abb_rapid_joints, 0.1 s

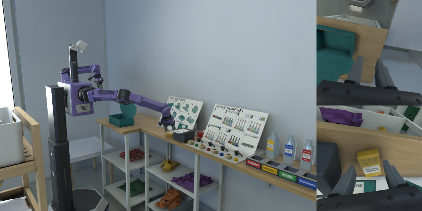R joints 102 67 51 63 -41 -55 -24, 595 -547 48, 39 15 -91, -35 94 1, 63. L joints 156 65 56 131 -27 -110 94, 370 226 312, 17 0 -98, 1 100 0, 30. Torso joints 790. Base. Camera -615 -1942 602, 60 77 -19, 79 -62 0
T_ROB_R: MoveAbsJ [101.9,66.6,51.2,63.0,-40.7,-54.8,-24.0], vmax, fine, tool0;
T_ROB_R: g_MoveTo 62.9;
T_ROB_L: MoveAbsJ [156.0,65.4,55.6,131.1,-27.2,-109.6,93.9], vmax, fine, tool0;
T_ROB_L: g_MoveTo 29.8;
Set_torso [790.0];
Set_base [0.0,0.0,0.0];

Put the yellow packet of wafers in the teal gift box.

T_ROB_R: MoveAbsJ [97.5,65.1,51.8,60.8,-38.8,-51.3,-27.4], vmax, fine, tool0;
T_ROB_L: MoveAbsJ [156.0,65.4,55.6,131.0,-27.1,-109.6,93.9], vmax, fine, tool0;
